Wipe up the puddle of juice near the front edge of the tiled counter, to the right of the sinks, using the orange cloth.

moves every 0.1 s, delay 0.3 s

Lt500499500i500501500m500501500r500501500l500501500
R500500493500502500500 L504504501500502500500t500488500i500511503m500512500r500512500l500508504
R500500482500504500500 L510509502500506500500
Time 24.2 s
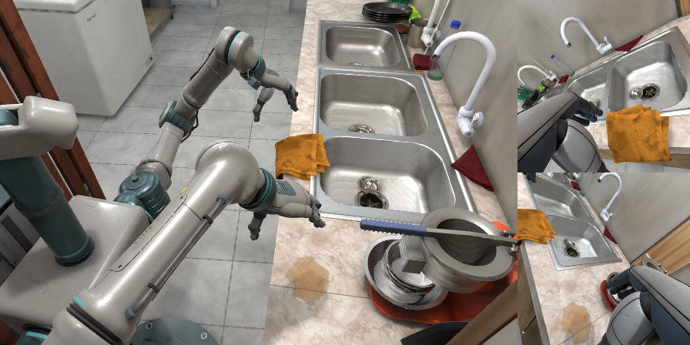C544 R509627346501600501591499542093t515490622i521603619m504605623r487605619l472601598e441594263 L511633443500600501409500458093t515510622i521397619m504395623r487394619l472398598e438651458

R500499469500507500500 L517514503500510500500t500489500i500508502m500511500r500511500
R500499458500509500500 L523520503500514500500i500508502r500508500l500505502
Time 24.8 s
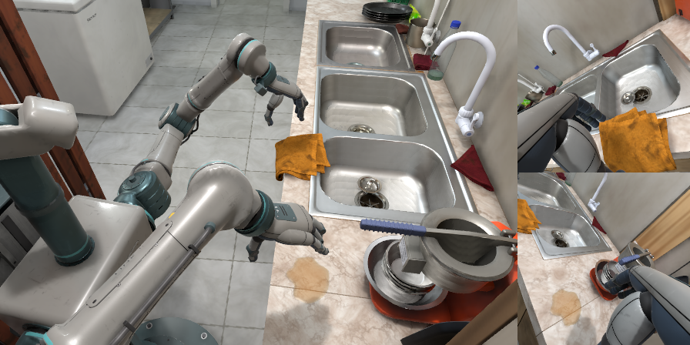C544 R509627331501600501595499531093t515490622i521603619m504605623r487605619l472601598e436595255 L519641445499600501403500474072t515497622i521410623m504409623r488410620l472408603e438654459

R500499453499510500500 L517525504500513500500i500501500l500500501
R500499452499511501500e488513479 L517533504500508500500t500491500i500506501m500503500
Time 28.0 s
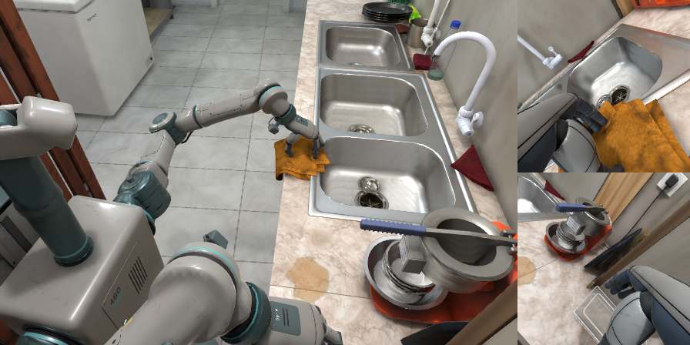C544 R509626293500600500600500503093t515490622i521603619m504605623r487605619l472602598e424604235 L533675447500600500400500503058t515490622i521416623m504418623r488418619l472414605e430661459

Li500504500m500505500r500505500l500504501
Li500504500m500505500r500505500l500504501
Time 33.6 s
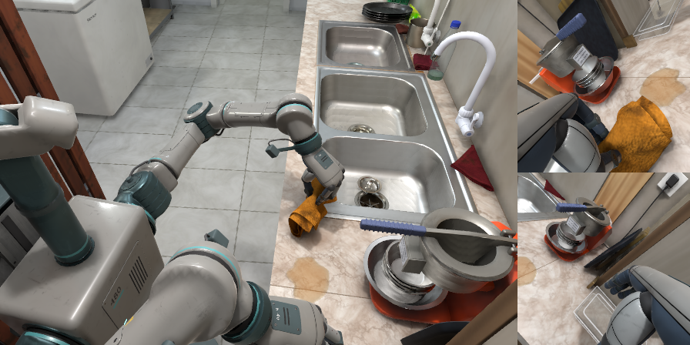C544 R509626293500600500600500503093t515490622i521603619m504605623r487605619l472602598e424604235 L536658384500600500427500568007t518474621i521452619m505452623r487452620l473450606e459648453

L498529469499509500500
L498527477500507500500
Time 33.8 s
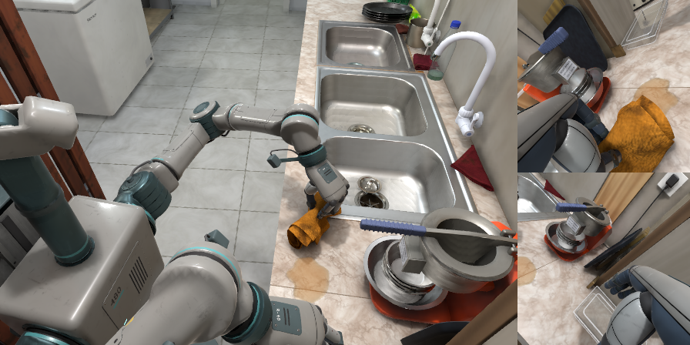C544 R509626293500600500600500503093t515490622i521603619m504605623r487605619l472602598e424604235 L536660375500600500434500575007t519474621i521452619m505452623r487452620l473450606e464646450

L498520486500505500500
L499510494
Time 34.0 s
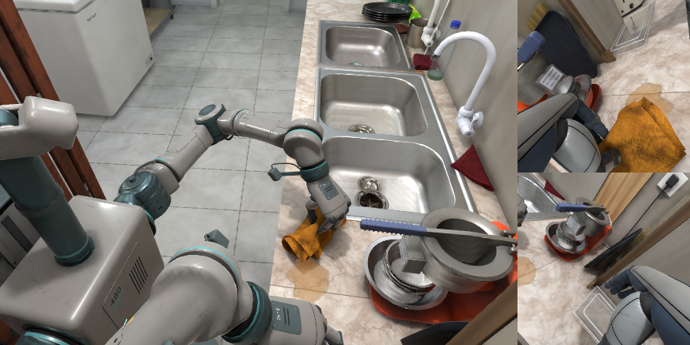C544 R509626293500600500600500503093t515490622i521603619m504605623r487605619l472602598e424605235 L536666367500600500440500580007t519474621i521452619m504453623r487452620l473450606e467647448

hold
hold
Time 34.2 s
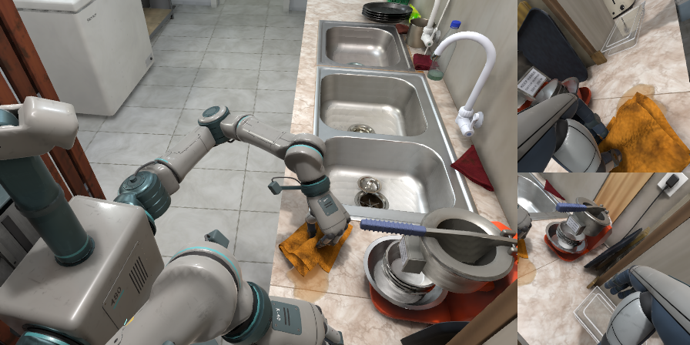C544 R509626293500600500600500503093t515490622i521603619m504605623r487605619l472602598e424604235 L535671363500600500444500583007t519474621i521452619m504453623r487452620l473450606e469647447

L500501499
L498504491
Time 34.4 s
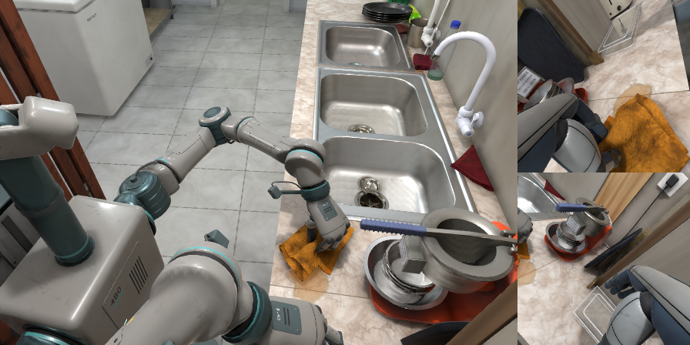C544 R509626293500600500600500503093t515490622i521603619m504605623r487605619l472602598e424604235 L535673362500600500445500584007t519474621i521452619m504453623r487452620l473450606e470648447

L497507481
L496505473
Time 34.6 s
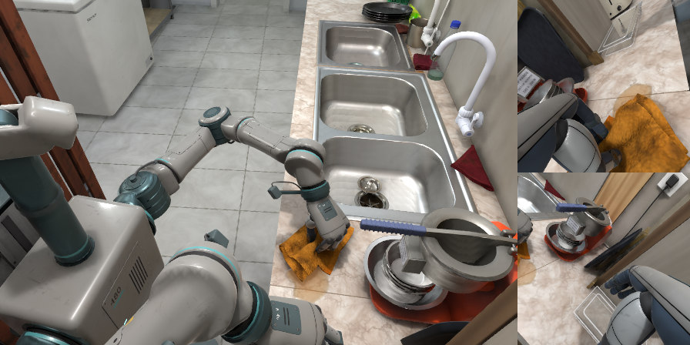C544 R509626293500600500600500503093t515490622i521603619m504605623r487605619l472602598e424605235 L535673362500600500445500584007t519474621i521452619m504453623r487452620l473450606e470648447

L496503470
L496504469
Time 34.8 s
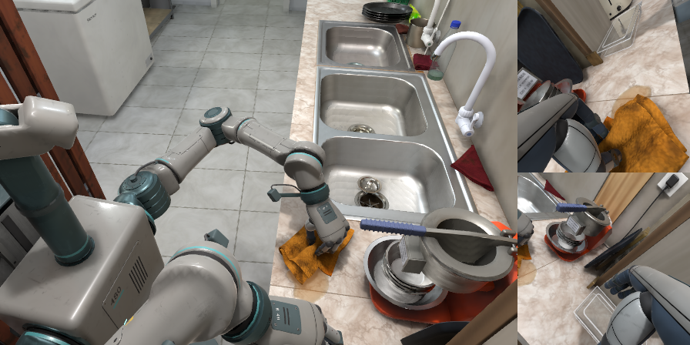C544 R509626293500600500600500503093t515490622i521603619m504605623r487605619l472602598e424605235 L535673360500600500445500583007t519474621i521452619m504453623r487452620l473450606e471647446

L496503470
L495503469
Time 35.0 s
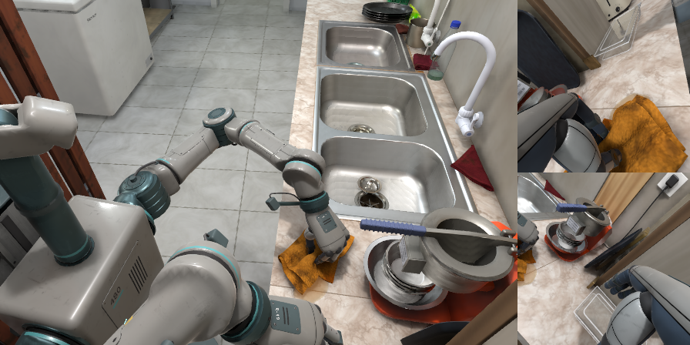C544 R509626293500600500600500503093t515490622i521603619m504605623r487605619l472602598e424604235 L534674353500600500445500584007t519474621i521452619m504453623r487452620l473450606e473647444

L495503468
L495503467e522516479
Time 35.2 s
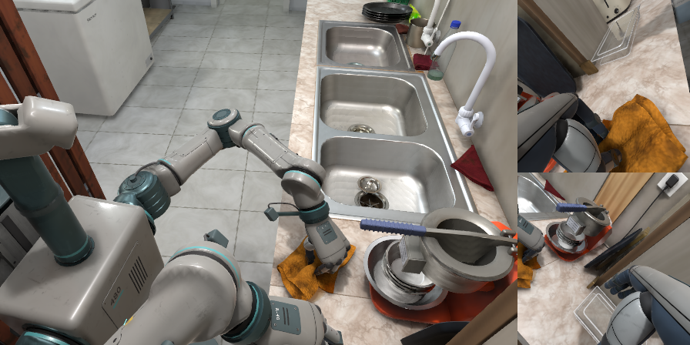C544 R509626293500600500600500503093t515490622i521603619m504605623r487605619l472602598e424604235 L533674347500600500445500584007t519474621i521452619m504453623r487452620l473450606e477645441

L495503467e526533474
L497503470e524536472
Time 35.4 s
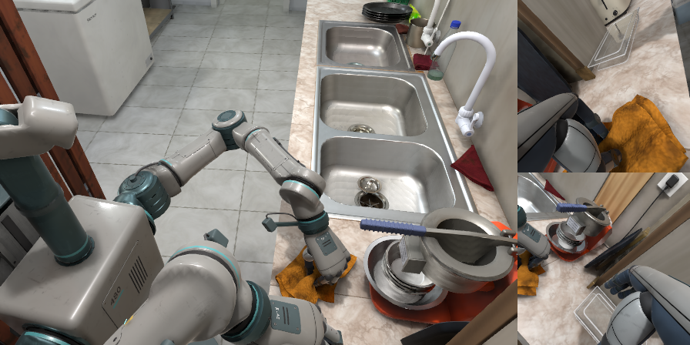C544 R509626293500600500600500503093t515490622i521603619m504605623r487605619l472602598e424604235 L532674340500600500445500584007t519474621i521452619m504453623r487452620l473450606e481644437

Re500501501 L496503470e520532470
L496503469e518526467
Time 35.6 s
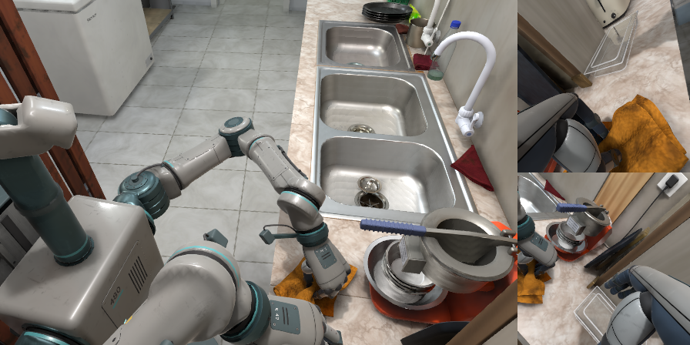C544 R509626293500600500600500503093t515490622i521603619m504605623r487605619l472602598e424604235 L531674333500600500445500584007t519474621i521452619m504453623r487452620l473450606e485646433

L495502469e515522467
L491502472e511520471
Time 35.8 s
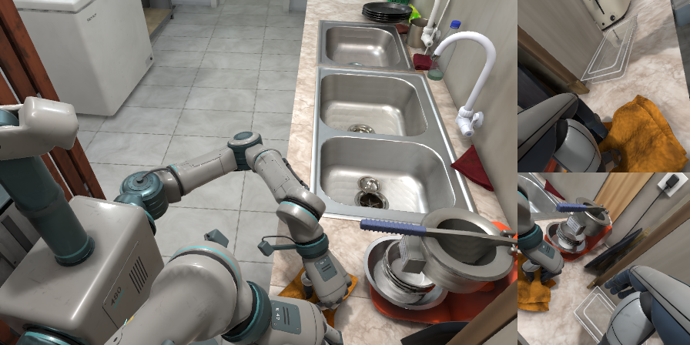C544 R509626293500600500600500503093t515490622i521603619m504605623r487605619l472602598e424605235 L530674328500600500445500584007t519474621i521452619m504453623r487452620l473450606e491654426

L486503478e507519476
L484503496e500515494
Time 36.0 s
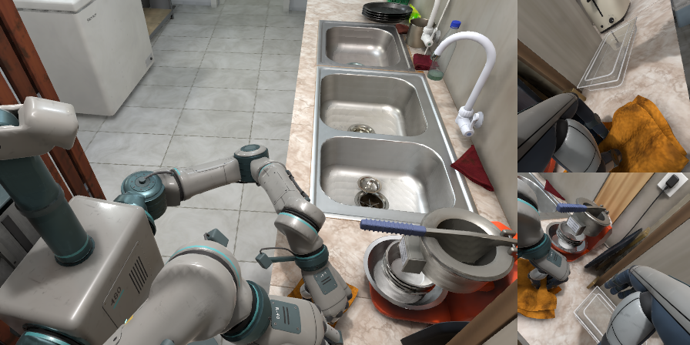C544 R509626293500600500600500503093t515490622i521603619m504605623r487605619l472602598e424605236 L529674320500600500445500584007t519474621i521452619m504453623r487452620l473450606e495659419

L484503514e494510511
R500500501 L493503530e488508526
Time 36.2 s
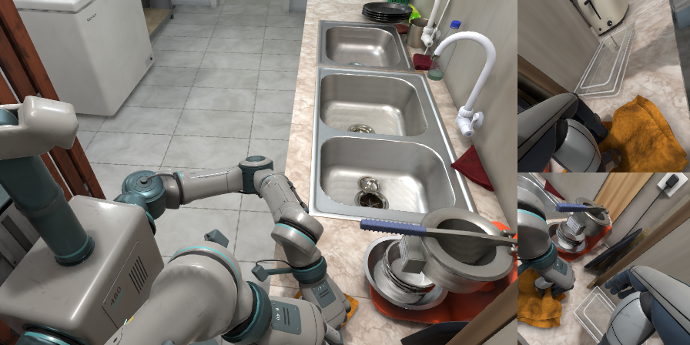C544 R509626293500600500600500503093t515490622i521603619m504605623r487605619l472602598e424604235 L527674315500600500445500584007t519474621i521452619m504453623r487452620l473450606e497663413

L502503540
L506503544
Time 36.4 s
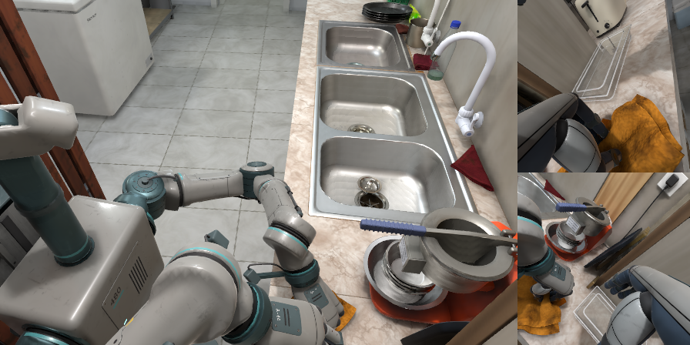C544 R509626293500600500600500503093t515490622i521603619m504605623r487605619l472602598e424604235 L523674314500600500445500584006t519474621i521451619m504453623r487452620l473450606e498666410

L507503545
L508503546
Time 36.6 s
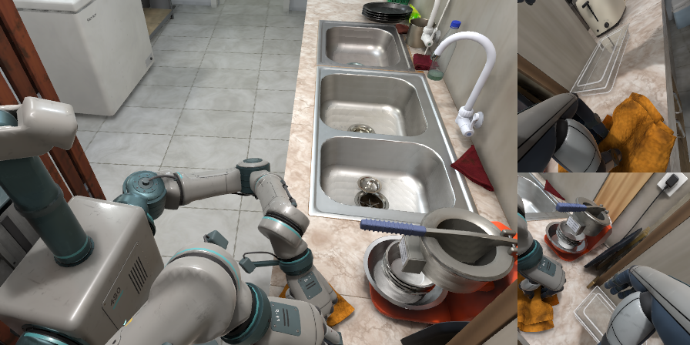C544 R509626293500600500600500503093t515490622i521603619m504605623r487605619l472602598e424605235 L522674321500600499445501584006t520474621i521451619m504453623r487452620l473450606e495667415

L508503546e472491537
L508503547e468481538
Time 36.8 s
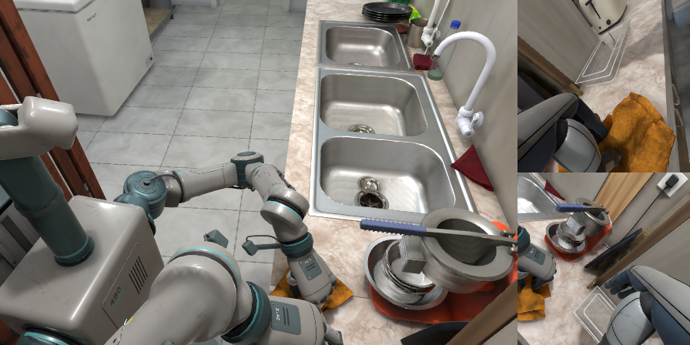C544 R509626293500600500600500503093t515490622i521603619m504605623r487605619l472602598e424604235 L523674330500600499445501584006t520474621i521451619m504453623r487452620l473450606e491668423

L507503546e464476537
L507503546e464477531
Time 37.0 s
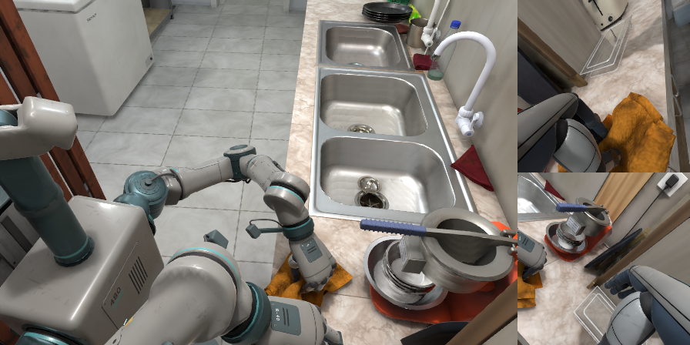C544 R509626293500600500600500503093t515490622i521603619m504605623r487605619l472602598e424605235 L524674337500600499445501584006t520474621i521451619m504453623r487452620l473450606e486668430

L508503546e464480527
L507503540e470486520
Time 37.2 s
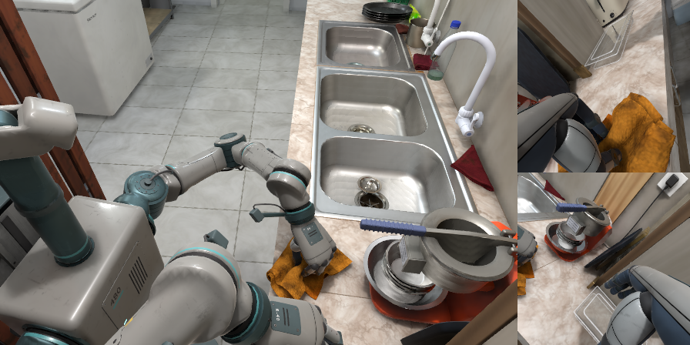C544 R509626293500600500600500503093t515490622i521603619m504605623r487605619l472602598e424605235 L526674350500600500445501584006t520474621i521451619m504453623r487452620l473450606e480664438

L506503533
L504503519
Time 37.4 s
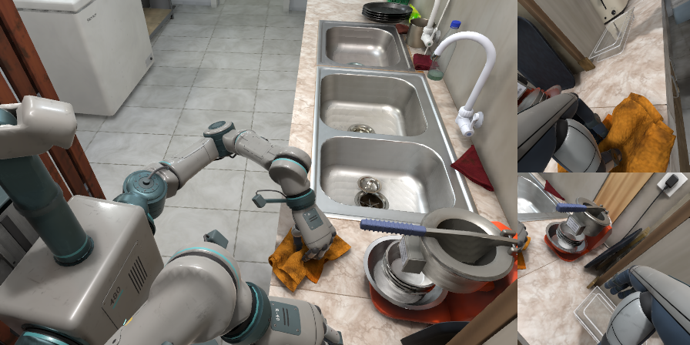C544 R509626293500600500600500503093t515490622i521603619m504605623r487605619l472602598e424604235 L527674359500600500445500584006t520474621i521451619m504453623r487452620l473450606e472659445

L502503508
hold
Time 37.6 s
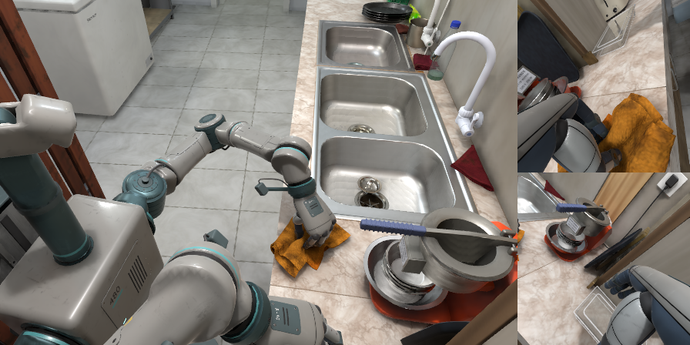C544 R509626293500600500600500503093t515490622i521603619m504605623r487605619l472602598e424604235 L529674367500600499445501584006t520474621i521451619m504453623r487452620l473450606e466656450

hold
hold
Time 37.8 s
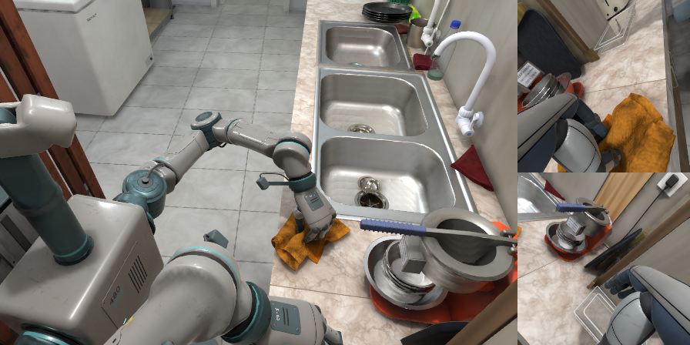C544 R509626293500600500600500503093t515490622i521603619m504605623r487605619l472602598e424604235 L529674370500600499445500584006t520474621i521451619m504453623r487452620l473450606e463655451

L500493507500498500500
L499482514500497500500
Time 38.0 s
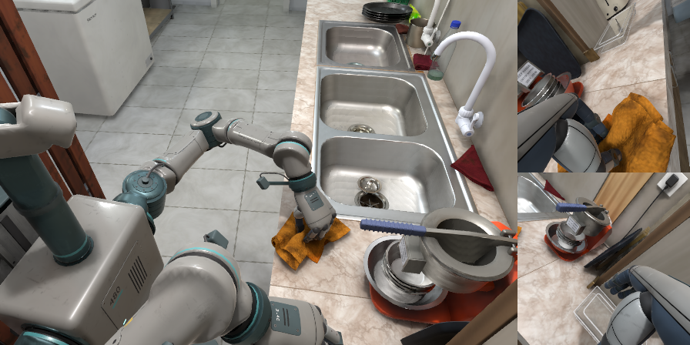C544 R509626293500600500600500503093t515490622i521603619m504605623r487605619l472602598e424604235 L529674370500600500445500584006t520474621i521451619m504453623r487452620l473450606e463655451

L499472523500495499500
L499466530500494499500
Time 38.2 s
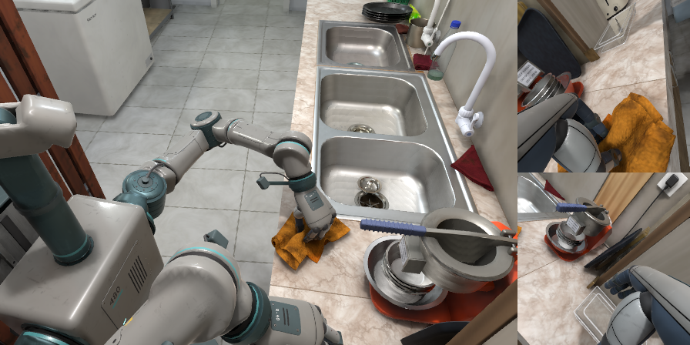C544 R509626293500600500600500503093t515490622i521603619m504605623r487605619l472602598e424604235 L529674370500600500445500583006t520474621i521451619m504453623r487452620l473450606e463655451

L500472536500491500500
L502482540500489500500
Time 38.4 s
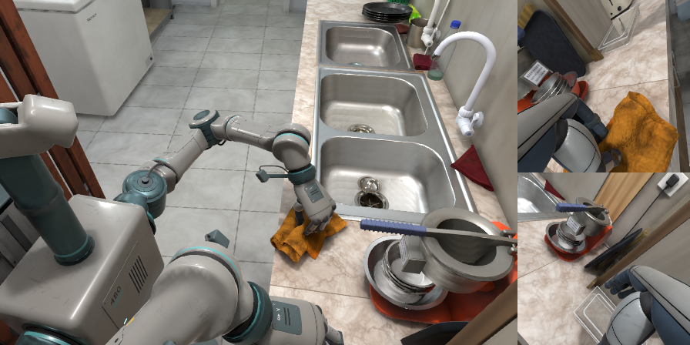C544 R509626293500600500600500503093t515490622i521603619m504605623r487605619l472602598e424604235 L529669374500600500442500582007t519474621i521451619m504453623r487452620l473450606e462654452

L504491544500488500500
L505496548500487501500e478499507
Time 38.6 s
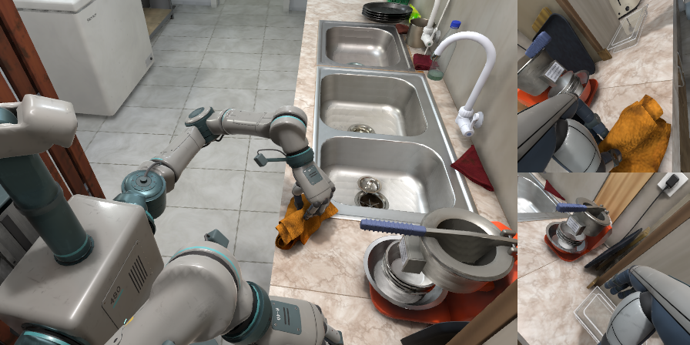C544 R509626293500600500600500503093t515490622i521603619m504605623r487605619l472602598e424604235 L529662381501600499438501578007t519474621i521451619m504453623r487452620l473450606e459652453

L506499550501487501500e479501506
L507500548501488500500e482501505
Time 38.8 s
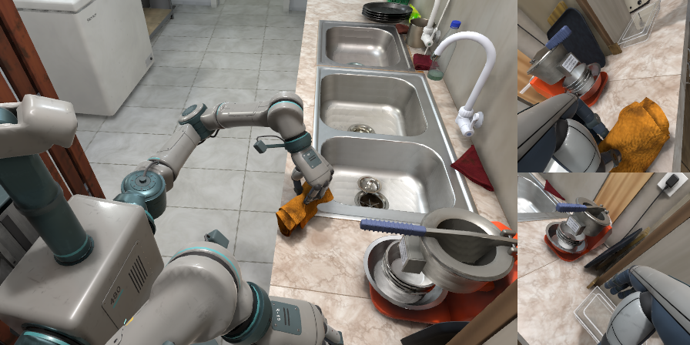C544 R509626293500600500600500503093t515490622i521603619m504605623r487605619l472602598e424604235 L529659390501600499431501573007t518474621i521451619m504453623r487452620l473450606e454651455

L506499548500488500500
L506499548500488500500
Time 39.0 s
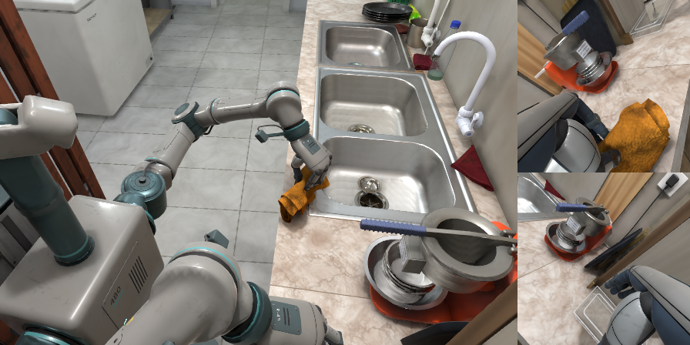C544 R509626293500600500600500503093t515490622i521603619m504605623r487605619l472602598e424604235 L530658401500600499424501565007t518474621i521451619m504453623r487452620l473450606e449651456

L506500549501487500500
L506500549501487500500
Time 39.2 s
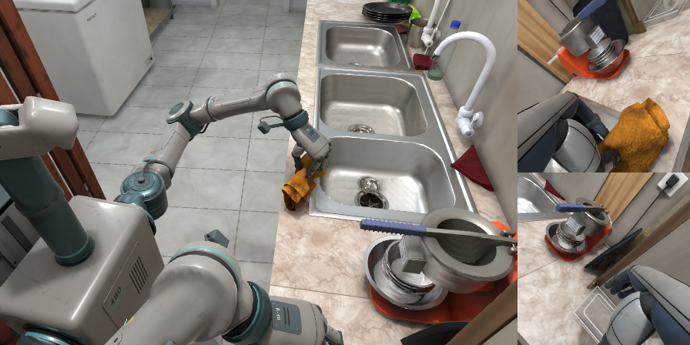C544 R509626293500600500600500503093t515490622i521603619m504605623r487605619l472602598e424604235 L532658409500600500420500560007t518474621i521451619m504453623r487452620l473450606e445651457

L506503544500487500500
L505509540500486500500
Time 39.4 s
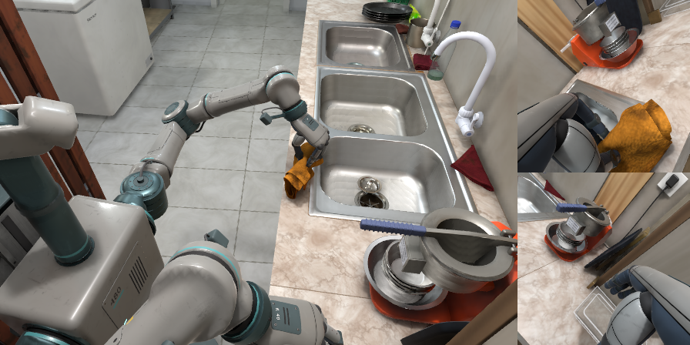C544 R509626293500600500600500503093t515490622i521603619m504605623r487605619l472602598e424604235 L533658422500600499414501550007t517474621i521451619m504452623r487452620l473450606e442651458

L504521534501488500500
L504532528501491500500e483499501
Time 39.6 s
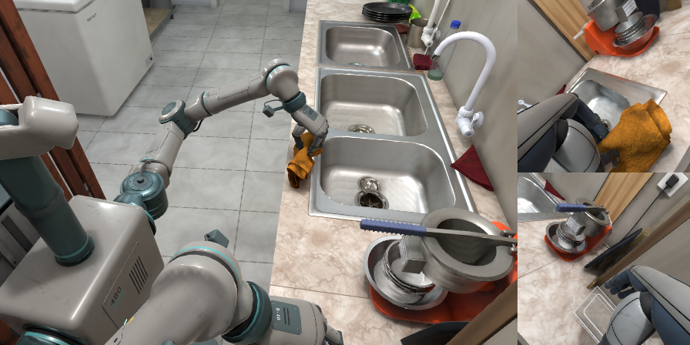C544 R509626293500600500600500503093t515490622i521603619m504605623r487605619l472602598e424604235 L534658433500600499409500541007t516474621i521451619m504452623r487452620l473450606e439651458

L503532517500493500500e485499501
L501525508500495500500e489499500
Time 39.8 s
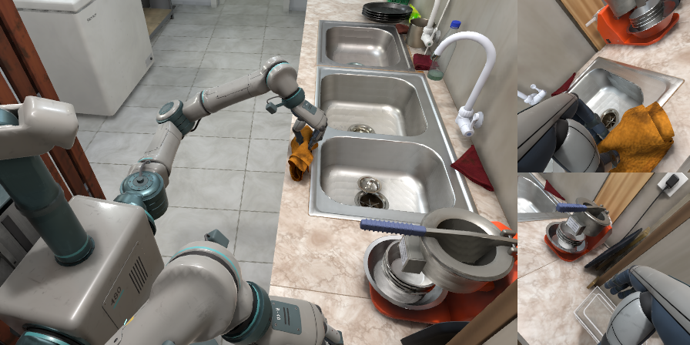C544 R509626293500600500600500503093t515490622i521603619m504605623r487605619l472602598e424604235 L535661441500600499405500532007t516474621i521451619m504452623r487452620l473450606e437651458

L500513502
hold
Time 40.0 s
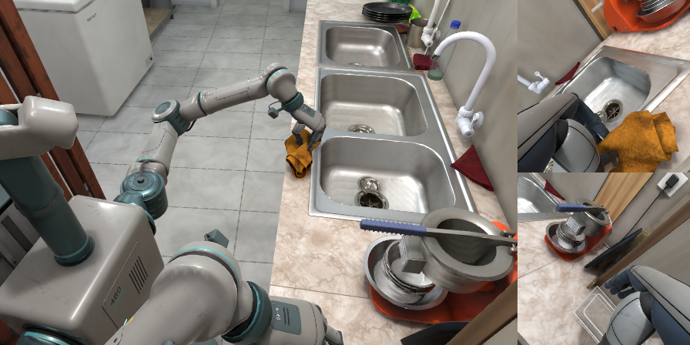C544 R509626293500600500600500503093t515490622i521603619m504605623r487605619l472602598e424604235 L536668447500600500404500526007t515474621i521451619m504452623r487452620l473450606e434651459

hold
hold
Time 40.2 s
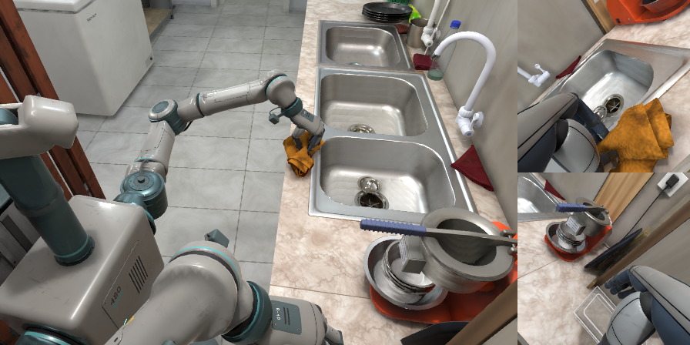C544 R509626293500600500600500503093t515490622i521603619m504605623r487605619l472602598e424604235 L536673448500600500403500523007t515474621i521451619m504452623r487452620l473450606e431651459

hold
Lt503471488i498513494m501507496r499497501l498497501
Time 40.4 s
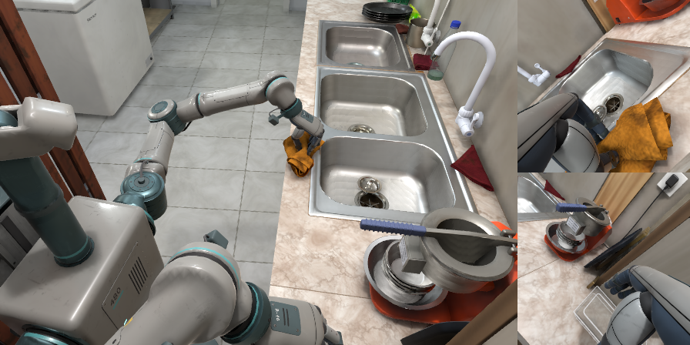C544 R509626293500600500600500503093t515490622i521603619m504605623r487605619l472602598e424605236 L536673448500600500403500523007t515474621i521451619m504452623r487452620l473450606e431651459

Lt501488497i500492502m500485502r499483503l495485502
L501501500t500511501i500472505m499466501r499463502l498468500
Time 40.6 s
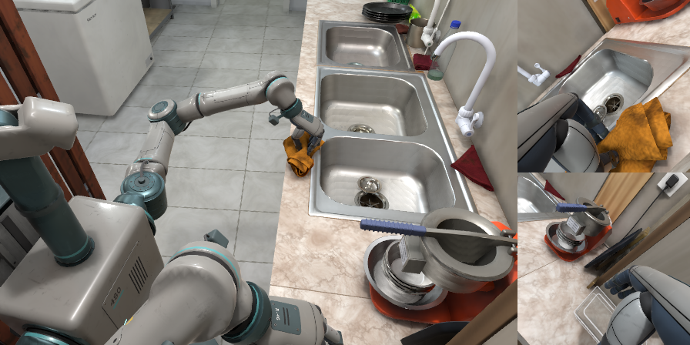C544 R509626293500600500600500503093t515490622i521603619m504605623r487605619l472602598e424605236 L536673448500600500403500523007t515474621i521451619m504452623r487452620l473450606e431651459

Lt500518501i500466504m501462500r499465500l500468498
L501500499t500526501i499468500m502471497r501479498l502479497
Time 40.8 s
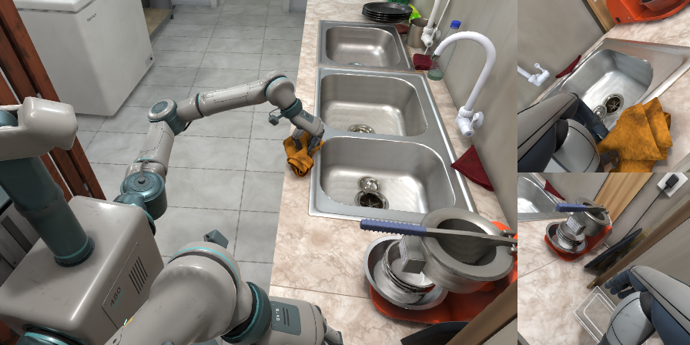C544 R509626293500600500600500503093t515490622i521603619m504605623r487605619l472602598e424605236 L536673448500600500403500523008t515474621i521451619m503451623r487450620l472448607e431651459

L500498499t500523499m501487498r502494498l502489497
L499496500t500518498i500492499r502495498l502494498
